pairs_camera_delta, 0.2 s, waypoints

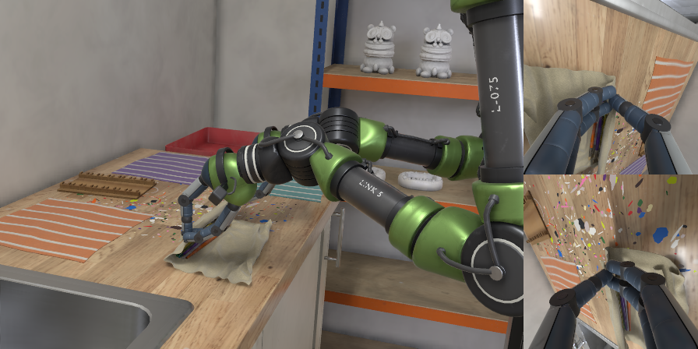R -43 39 1195, -59 72 37, 73 67 -14, 0, tips 0 -6 146, 12 3 148, -12 1 147. L -113 90 983, -56 74 38, -78 -62 5, 0, tips 0 6 146, 12 -2 148, -12 -4 148. Base. Camera 1330, 5 -96 -27

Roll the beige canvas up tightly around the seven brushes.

R: position x=+8 y=+9 z=-1 rotation rx=-0.6 ry=+0.4 rz=-1.5 thumb thumb_x=+0 thumb_y=+18 thumb_z=-10 index index_x=+0 index_y=-15 index_z=-8 middle middle_x=+0 middle_y=-14 middle_z=-7 | L: position x=+8 y=+10 z=-1 rotation rx=-0.6 ry=+0.2 rz=-1.0 thumb thumb_x=+0 thumb_y=-19 thumb_z=-10 index index_x=+0 index_y=+15 index_z=-8 middle middle_x=+0 middle_y=+16 middle_z=-7
